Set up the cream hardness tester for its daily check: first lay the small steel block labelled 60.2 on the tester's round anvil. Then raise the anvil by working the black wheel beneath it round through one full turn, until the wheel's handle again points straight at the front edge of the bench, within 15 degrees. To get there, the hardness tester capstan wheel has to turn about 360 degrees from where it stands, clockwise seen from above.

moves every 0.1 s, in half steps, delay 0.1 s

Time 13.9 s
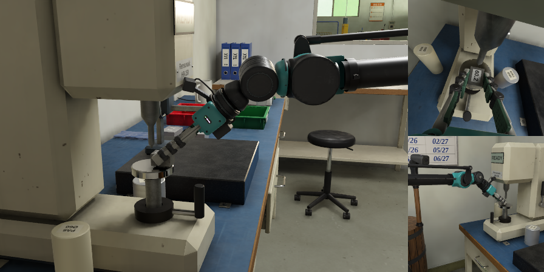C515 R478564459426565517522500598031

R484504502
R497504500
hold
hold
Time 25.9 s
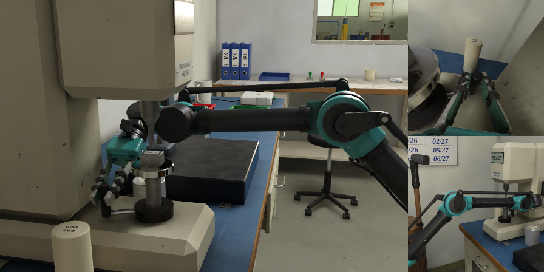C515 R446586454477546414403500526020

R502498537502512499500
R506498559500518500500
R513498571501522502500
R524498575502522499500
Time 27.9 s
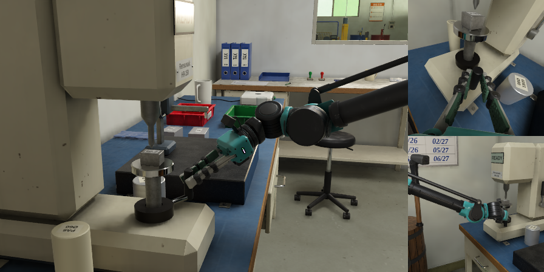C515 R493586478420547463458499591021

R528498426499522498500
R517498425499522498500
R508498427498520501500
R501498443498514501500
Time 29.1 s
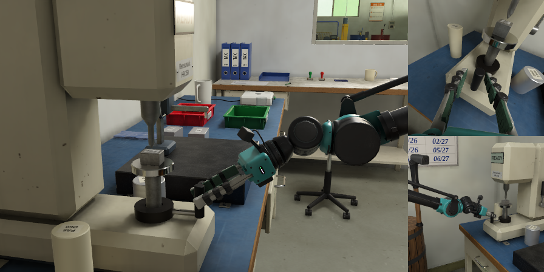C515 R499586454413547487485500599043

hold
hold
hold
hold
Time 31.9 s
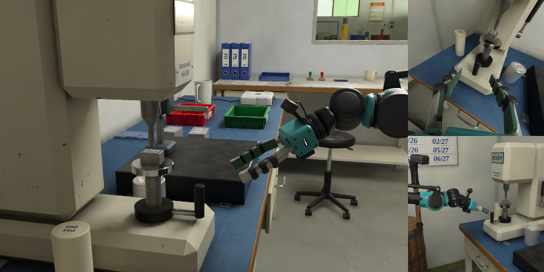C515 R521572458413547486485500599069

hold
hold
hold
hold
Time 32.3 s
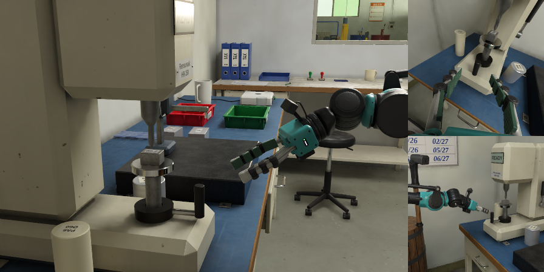C515 R521572458413547486485500599069

hold
hold
hold
hold
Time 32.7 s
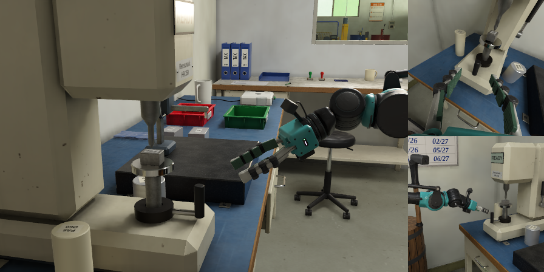C515 R521572458413547486485500599069

done
